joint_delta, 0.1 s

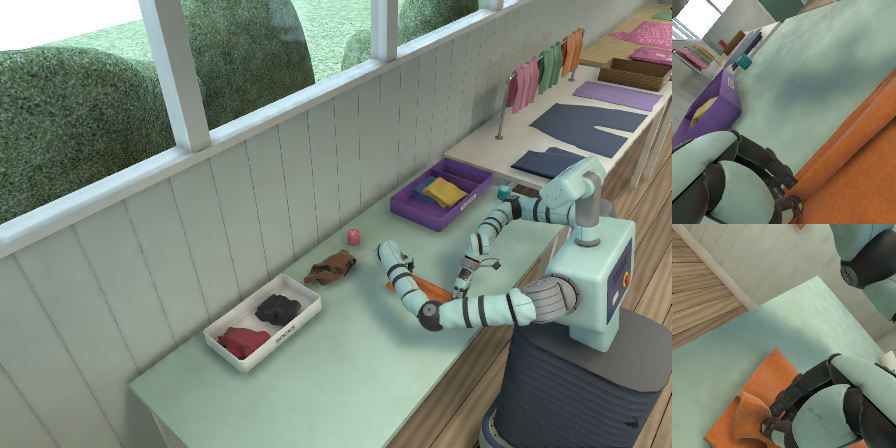R joints 84 26 -71 107 84 -64 28, 380 135 28, 0 5 -100, 3 100 5, 0, tips 17 35 103, 18 49 104, 4 47 103. L joints 69 44 -39 70 126 -92 -33, 598 143 26, 0 -6 -100, -1 100 -6, 1, tips 13 -36 102, 18 -50 104, 3 -49 103. Torso joints 158. Base. Camera -123 1302 1267, 54 -60 -59, -76 -64 -5

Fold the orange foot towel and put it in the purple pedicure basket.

R492486493486487506496500t498511495i500491496m500498499 L493499500493493501488499t502491496i499508497m500502500 B500500500
